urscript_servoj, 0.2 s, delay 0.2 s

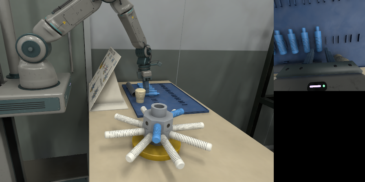R joints 0 46 16 103 -29 29 38, 590 111 49, 13 -1 -99, -3 -100 1, 37. Torso joints 607. Base. Camera 271 -851 391, 25 91 -33, 97 -25 4
servoj([-0.0066, 0.7943, 0.2874, 1.7932, -0.5067, 0.5057, 0.6632])
rq_move(168)
set_torso([0.607])
set_base([0.000, 0.000, 0.0000])

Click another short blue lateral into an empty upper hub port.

servoj([-0.0205, 0.8422, 0.2714, 1.7881, -0.5469, 0.4657, 0.7105])
rq_move(254)
set_base([0.000, 0.000, 0.0004])
